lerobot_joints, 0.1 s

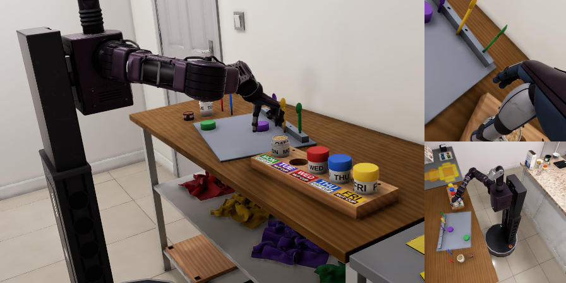R joints 76 75 -89 123 -132 59 -120, 461 -264 109, -1 0 -100, 100 1 -1, 75, tips 12 -4 105, 20 83 105, 5 83 105, -8 34 54, -18 33 47. Torso joints 699. Base. Camera -275 -1372 549, 42 84 -34, 88 -47 -9
{"j1.pos": 75.7, "j2.pos": 74.7, "j3.pos": -89.2, "j4.pos": 123.1, "j5.pos": -131.6, "j6.pos": 59.2, "j7.pos": -120.3, "grip.pos": 93, "thumb_x.pos": 12.2, "thumb_y.pos": -4.4, "thumb_z.pos": 104.6, "index_x.pos": 20.2, "index_y.pos": 83.2, "index_z.pos": 105.4, "middle_x.pos": 5.4, "middle_y.pos": 83.4, "middle_z.pos": 105.4, "ring_x.pos": -8.3, "ring_y.pos": 33.5, "ring_z.pos": 53.9, "little_x.pos": -18.1, "little_y.pos": 33.1, "little_z.pos": 47.0, "t1.pos": 698.8, "forward.pos": 0.0, "left.pos": 0.0, "turn_left.pos": 0.0}

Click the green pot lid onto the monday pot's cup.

{"j1.pos": 78.4, "j2.pos": 67.0, "j3.pos": -91.8, "j4.pos": 126.6, "j5.pos": -133.7, "j6.pos": 63.1, "j7.pos": -116.2, "grip.pos": 94, "thumb_x.pos": 12.3, "thumb_y.pos": -4.4, "thumb_z.pos": 104.6, "index_x.pos": 20.2, "index_y.pos": 83.4, "index_z.pos": 105.4, "middle_x.pos": 5.4, "middle_y.pos": 83.6, "middle_z.pos": 105.4, "ring_x.pos": -8.3, "ring_y.pos": 33.4, "ring_z.pos": 54.4, "little_x.pos": -17.4, "little_y.pos": 33.0, "little_z.pos": 47.2, "t1.pos": 698.3, "forward.pos": 0.1, "left.pos": -0.1, "turn_left.pos": 0.0}
